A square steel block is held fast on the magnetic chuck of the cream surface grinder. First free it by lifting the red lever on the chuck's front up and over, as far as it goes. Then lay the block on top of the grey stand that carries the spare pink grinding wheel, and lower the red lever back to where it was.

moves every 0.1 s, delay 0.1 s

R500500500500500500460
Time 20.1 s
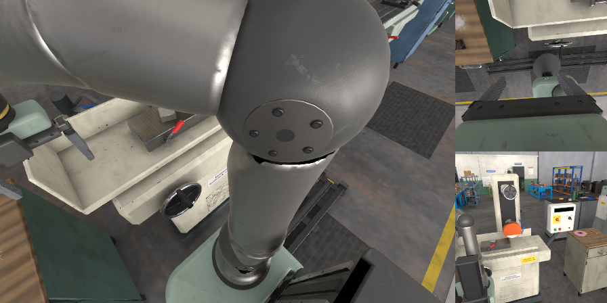C553 R420583294500600500575500567110e508523274

R504504508499500502460
R511510521498501504460
R517516532497501506480
R520519539496501508500
R521520542496501509500
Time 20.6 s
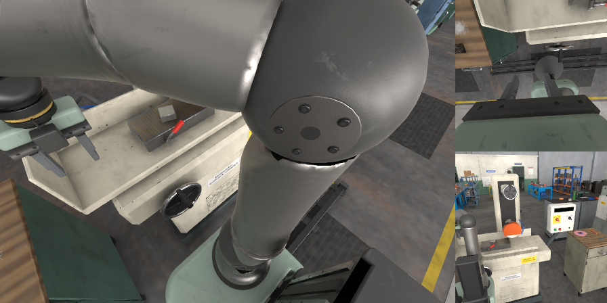C553 R425589304493600497575508566052e512523274

R522521542496502509500
R521521542496502509500
R521521543496501509500
R521521542496501509500
R521521542496502509500
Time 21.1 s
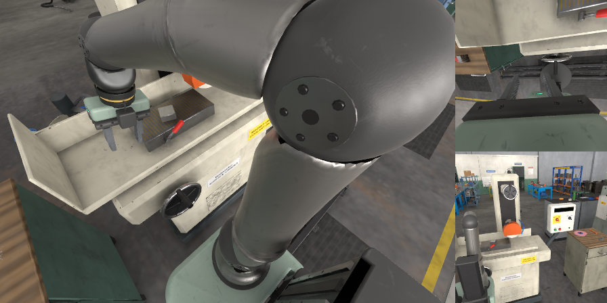C553 R437600328475596489574526562052e517523274

R521521542496502509500
R521522543496502510500
R520522543496501510500
R520521542496501510500
R519522542495502510500
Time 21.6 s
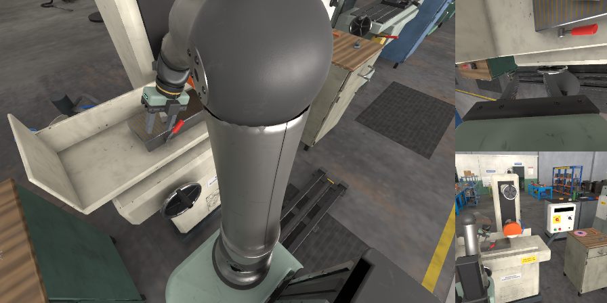C553 R449612351458589482569545557052e504523282

R519522542495502510500
R518523543495502511500
R517524542495502512500e469527557
R515525540495502513500e478532560
R511526538494502514500
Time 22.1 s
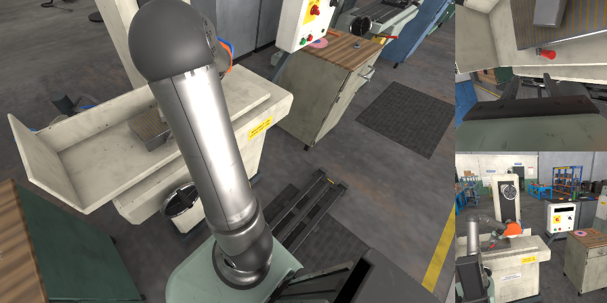C553 R459625374439576475559564549052e482533308

R506522528494502512500
R499516515496502510500
R496508504498501506500
R498503501499501502500
hold
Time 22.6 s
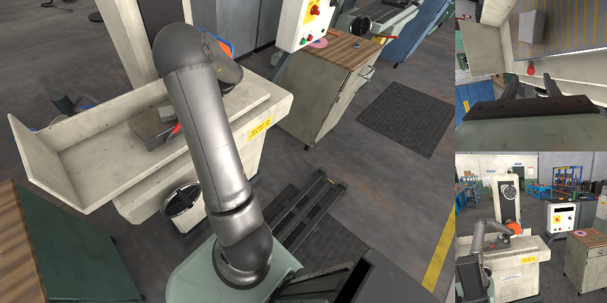C553 R460634384426561471548577542052e480547329

hold
R499501499
R491507496
R483513493
R480517492
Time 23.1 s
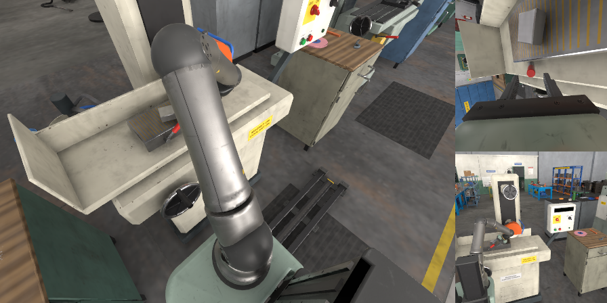C553 R458635383426561472548577542052e479547329

R480517491
R484513493
R489509495
R494505498
hold
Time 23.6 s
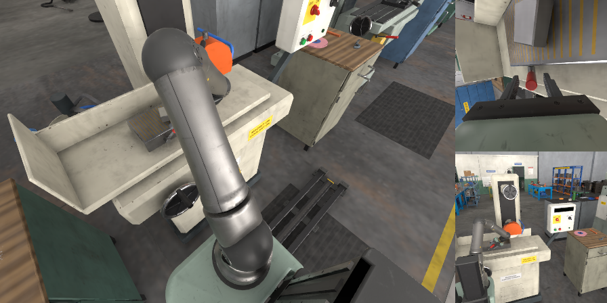C553 R449643379426561472548577542052e475548329

hold
R501500500500500500460
R501500500500500500460
R500500500500500500476
hold
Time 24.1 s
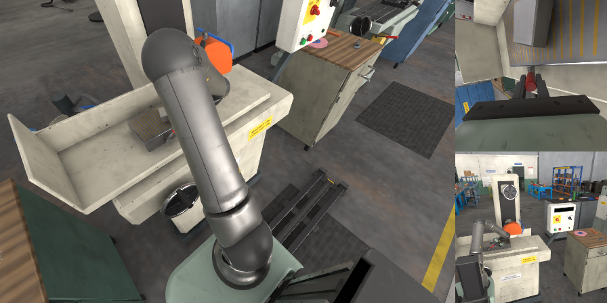C553 R449643379426561472548577542020e475548329

R500499500501500499500
R498497499504500495500
R497495497509500491500e493486476
R495494496512500487500
R495494495513500486500
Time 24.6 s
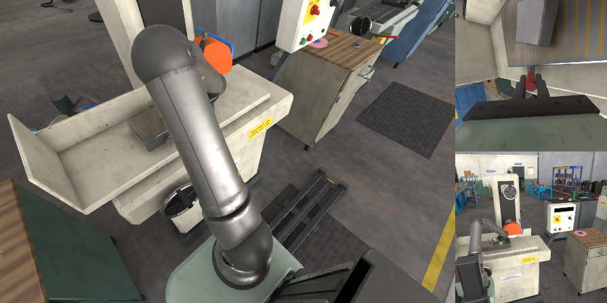C553 R448642379433570478555568548020e474545324

R494494495513499486500
R494495495512499486500
R494496494512500486500
R493496494513500486500
R493497494513499486500
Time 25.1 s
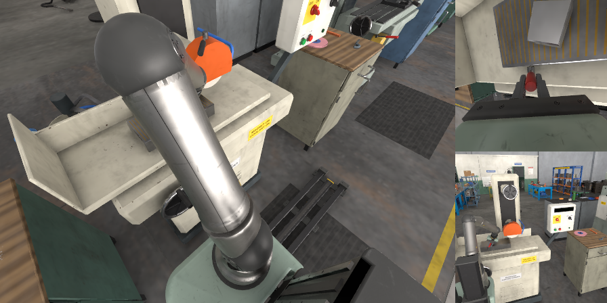C553 R445639376454589496570539561020e473536305

R493498494513499486500
R493498494513499486500e494495471
R493499494512500486500
R493500494512500486500
R493501494513499486500
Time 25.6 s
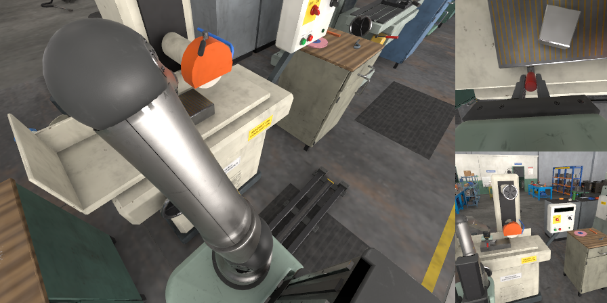C553 R442638373479596518575504566020e471532289

R493502494513499485500
R493503494513500485500
R494504494512500485500
R494505494512500485500
R494505495513500485500e459532461
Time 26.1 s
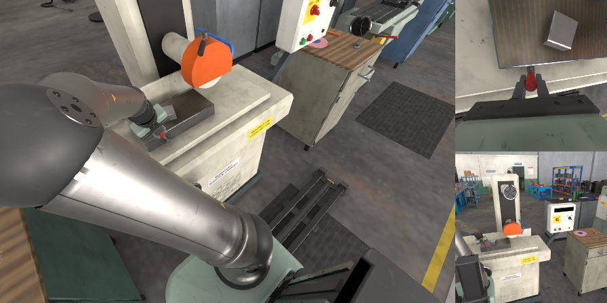C553 R438638370503592540572470563020e458537273

R494506495513500485500e458538460
R495506495513500485500e461543461
R495507496513500485500e464547463
R496507496513500485500e467551465
R496508496512500485500e470554467
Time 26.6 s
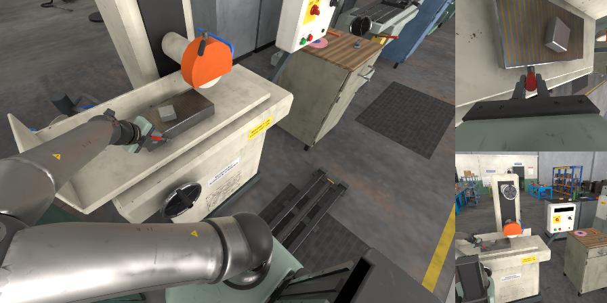C553 R435640367526575560559438552020e438556253

R497508497512500485500
R497508497512500485500
R498508498511500487500
R499507499509500489500
R500507500507500492500
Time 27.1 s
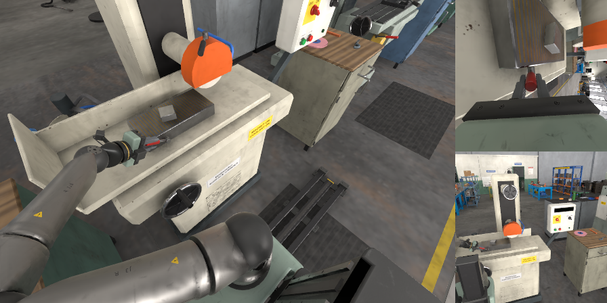C553 R432644365541553574542417536020e426584237

R502507501504500494500
hold
hold
R500500501500500500500
hold
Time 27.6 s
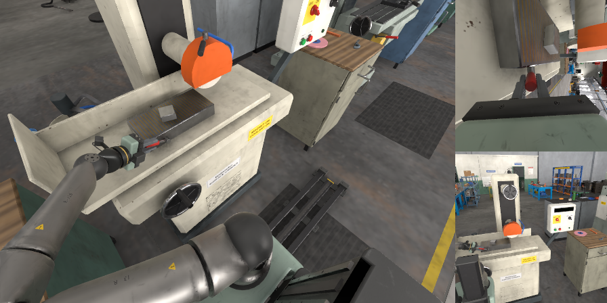C553 R432644364544548576537413533020e424593234

hold
R500500501
R500500500500500500500
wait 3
R500500500500500500540
hold
hold
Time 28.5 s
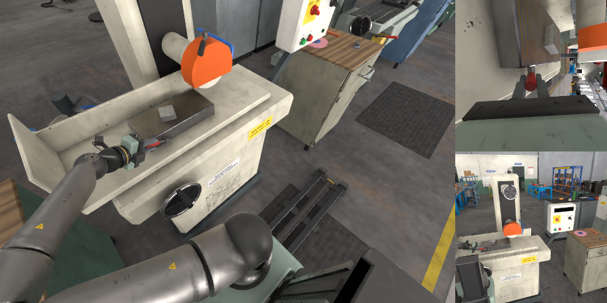C553 R432644364543548576538414533028e425592234

hold
hold
R504496493500501500500
R510491481498503502500
R512483479494504507500
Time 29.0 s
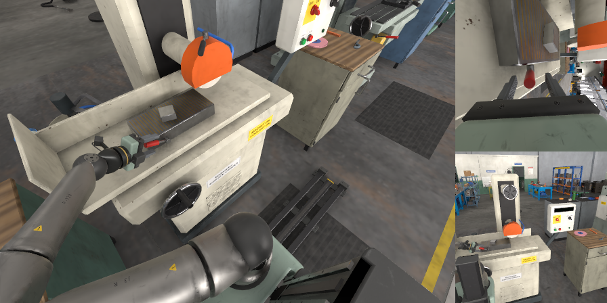C553 R433644363544548576538414533060e425591233

R512474488491505512500
R511470500490506514500
R508470509490506515530
R506472516489506515500
R506474520489506514500
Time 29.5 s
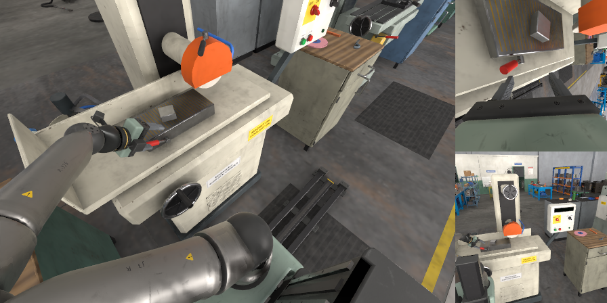C553 R439629360536570562561432541088e437566237

R504479523490505514500e517465540
R502484526490505514500
R501489528490506514500
R501494530490506514500
R500498531490505515500
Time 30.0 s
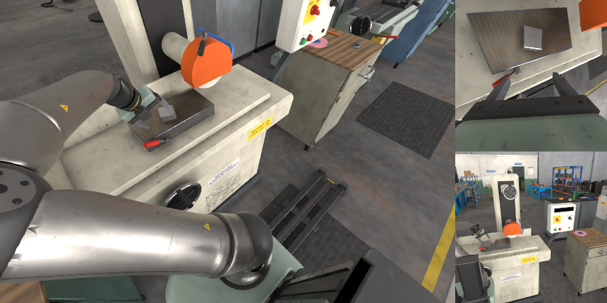C553 R440620374521588543580460544090e446547260

R499500532489505515500
R499503533490505515500
R498506534490505514500
R498507529492504512500
R498507523494503509500
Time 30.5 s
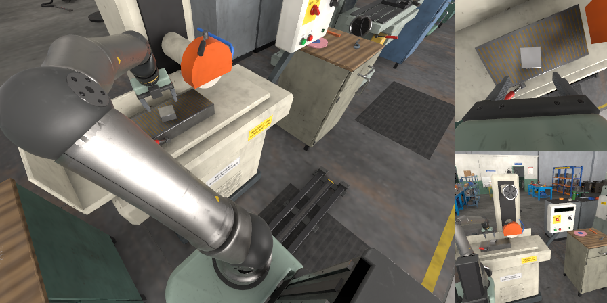C553 R440621392499597523591492540090e453542288

R499504513496502506500
hold
hold
hold
R500503501
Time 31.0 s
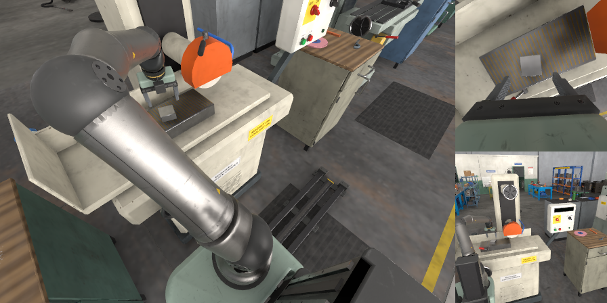C553 R440622396492598519592500539090e454544298

R498515503e492508504
R496528506e487513508
R496535508
R497535508
R497529506
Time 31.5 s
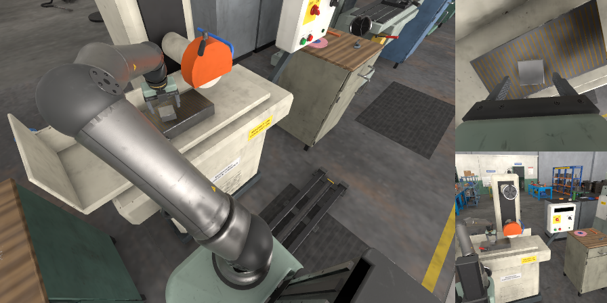C553 R438635399492598519592500539090e450548301

R498520503
R500510501
hold
hold
R500500500500501500460
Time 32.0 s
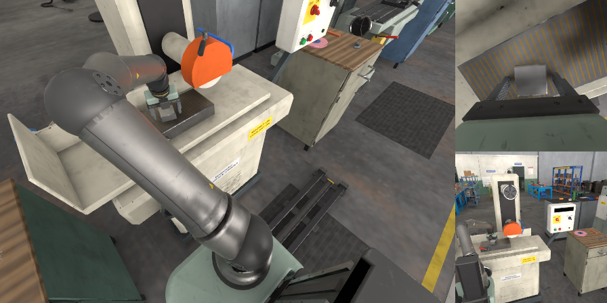C553 R438642400492598519592500538090e448552305

R500500500500501500460
R499500500500500500460
hold
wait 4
R504488496
R510476490
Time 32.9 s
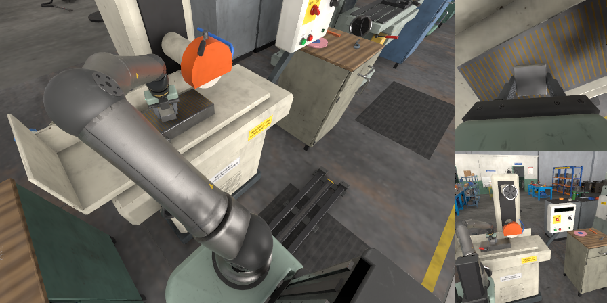C553 R438642400492598519593500538060e447552305

R523467483501502500500e516478478
R533466477501503500500e521474473
R540473474500504500500e526473474
R546483474500505500500e529476478
R551493480500505500500e527481485
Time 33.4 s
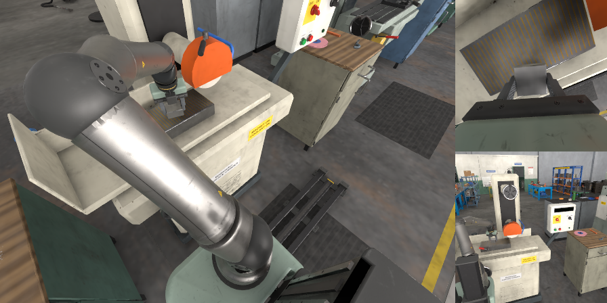C553 R451629390493598520594500534060e457540294

R554498488500506500500e524486495
R555501498500507500500
R555503506500507500500
R554504512500506500500
R553505516500506500500
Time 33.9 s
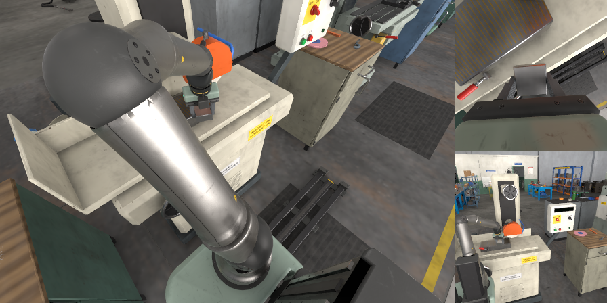C553 R480629385495598520597500523060e469533293

R552505518500507499500e505507530
R552505520501507499500e504510532
R551505521501506500500e508511535
R550505521500506500500
R549506523501506500500
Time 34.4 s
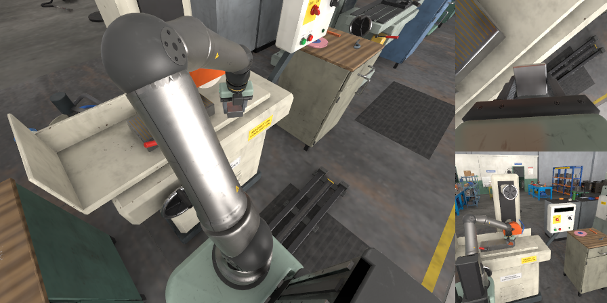C553 R509633395497598520599500511060e474537310

R549506524501506500500
R549506524500507500500
R547506524500507499500e516521537
R540505521501505499500e515520531
R530503516501504500500
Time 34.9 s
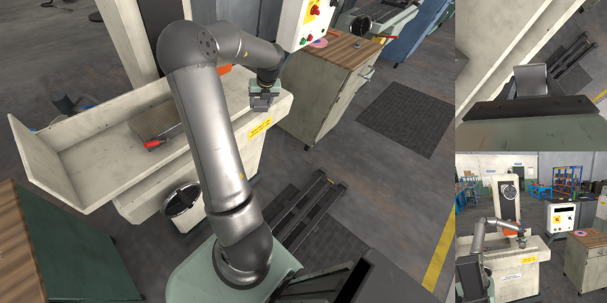C553 R536638408500598520600500499060e483547331

R516500508
R505497502
hold
hold
R499498500
